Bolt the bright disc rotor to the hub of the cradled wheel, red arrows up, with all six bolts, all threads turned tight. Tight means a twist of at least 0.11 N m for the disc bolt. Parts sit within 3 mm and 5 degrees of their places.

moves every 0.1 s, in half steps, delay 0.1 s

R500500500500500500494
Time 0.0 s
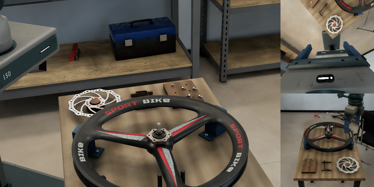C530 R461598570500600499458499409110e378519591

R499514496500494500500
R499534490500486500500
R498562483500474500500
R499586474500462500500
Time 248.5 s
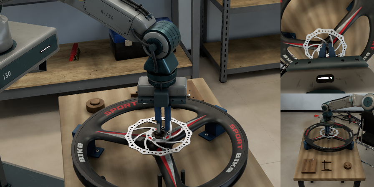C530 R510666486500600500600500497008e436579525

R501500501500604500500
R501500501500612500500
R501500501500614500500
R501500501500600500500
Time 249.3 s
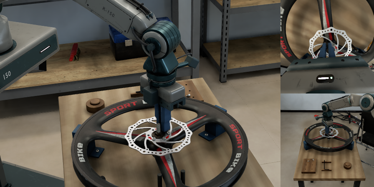C530 R510666486500600500569500427016e439578528

R500500500500386500500
R499500499501394499500
R500498500501432499500
R500500500500474500500
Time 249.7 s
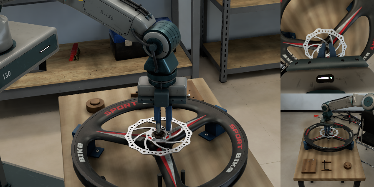C530 R510666486500600500600500499012e436580524

hold
hold
R499500501500546500497
R499500501500592500488
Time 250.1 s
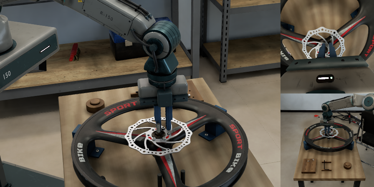C530 R510666486500600500599500511012e435580524

R500498500500612500500
R500498500500614500500
R500498500501614501500
R500498500501604501497
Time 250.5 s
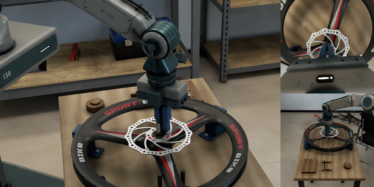C530 R510666486500600500581500441006e437578527

R500498500500552500500
R500498500500496500500
R500498500500468500509
R500498500500462500500
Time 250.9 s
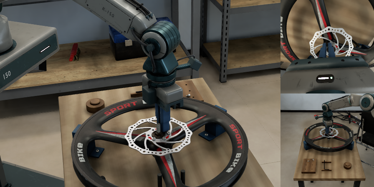C530 R510666486500600500552500414006e439578529

R500498500500462500500
R500498500500456500510
R500500500499432499506
R499502501499404499500
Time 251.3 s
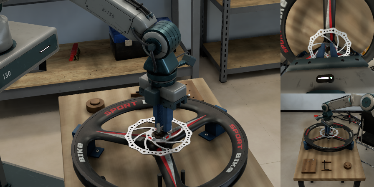C530 R510666486500600500574500433017e438578527

R501500501500390500500
R500500500500402500496
R500500500500478500500
R500500500500562500492
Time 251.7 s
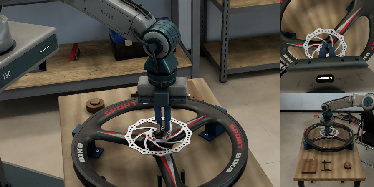C530 R510666486500600500600500497008e436579525

R500500500500604500500
R500500500500608500500
R500500500500468500500
hold
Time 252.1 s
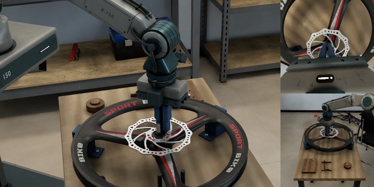C530 R510666486500600500582500443007e438578527

hold
hold
hold
R499500499500500500510
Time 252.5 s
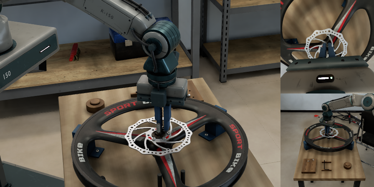C530 R510666486500600500596500473006e437579526

R499500499500500500506
R500500500
hold
R501490501
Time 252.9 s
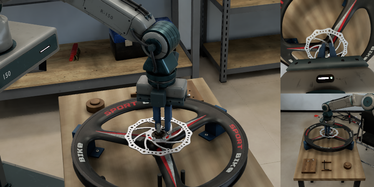C530 R509666486500600500596500474012e437579526

R500468500
R501452504500498500507
R502456514500494500500
R507470532500486500500
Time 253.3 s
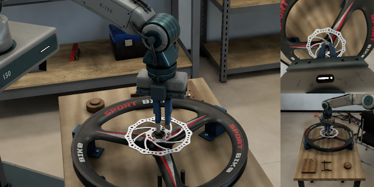C530 R510660486500600500597500474012e436576526

R514490557500472500500
R521504583503460500500
R527512608503450500500
R529512619503444500500
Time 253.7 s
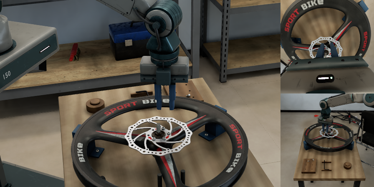C530 R512657498500600501600500492019e436571530

R529510625503442500500
R529514622503442500500
R529514622504442502500
R528522615504446502500
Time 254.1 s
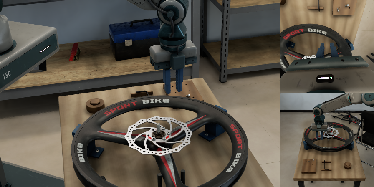C530 R518660523499600502594500533019e439567537

R523540598501454501500
R517560573501464501500
R513574550501476501500
R508574530500486500500
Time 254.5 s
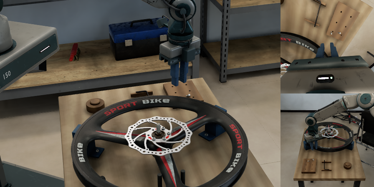C530 R523668544497600503577501563019e446571543

R503560519500492500500
R501538510
R500516503
hold
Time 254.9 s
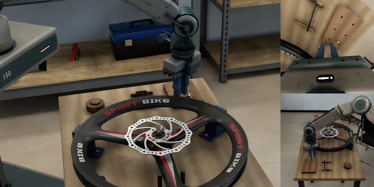C530 R524681549496600503572501569019e451578544

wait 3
R500500500
hold
R500500500500498500500
hold
hold
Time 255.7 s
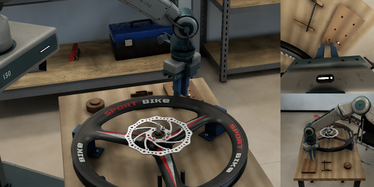C530 R524681549496600503572501569019e451578544

R500508500504510502497
R501518501505518503500
R500524500505514503500
R500522500
